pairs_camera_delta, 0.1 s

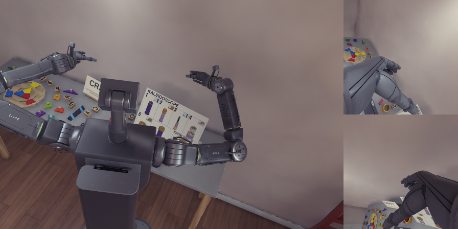R 90 -197 1355, -96 -17 23, 27 -30 91, 81, tips 13 -10 103, 18 89 104, 3 90 105, -11 90 102, -24 88 86. L -369 -256 1222, 69 -9 72, 69 40 -61, 81, tips 13 10 103, 18 -89 104, 3 -89 105, -11 -90 102, -24 -88 86. Base. Camera 2128, 14 -68 -72

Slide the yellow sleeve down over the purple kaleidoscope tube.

R: position x=+1 y=+0 z=-1 rotation rx=+0.1 ry=+0.0 rz=+0.0 | L: position x=+1 y=+0 z=+0 rotation rx=+0.0 ry=+0.0 rz=+0.0 | base forward=+0 left=+2 turn_left=-0.2
